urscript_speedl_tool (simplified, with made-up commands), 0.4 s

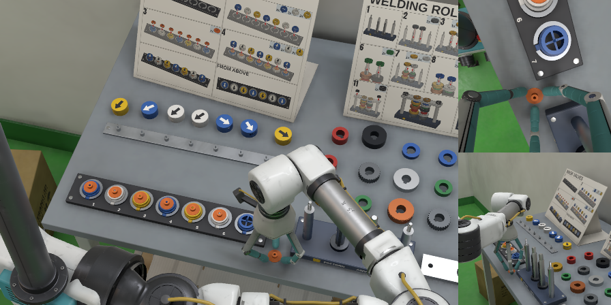R 34 1457 716, 1 100 1, 91 -2 42, 30, tips 0 -21 199, 18 11 199, -19 11 199. Base. Camera 1468, -4 83 56, 100 4 0

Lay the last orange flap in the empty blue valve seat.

speedl(in_tool([0.001, 0.001, 0.001, 0.00, 0.00, 0.00]), a=5)
rq_move(233)
set_thumb([0.000, 0.014, -0.003])
set_index([-0.018, -0.009, -0.006])
set_middle([0.017, -0.009, -0.006])
set_base([0.000, 0.000, 0.000])
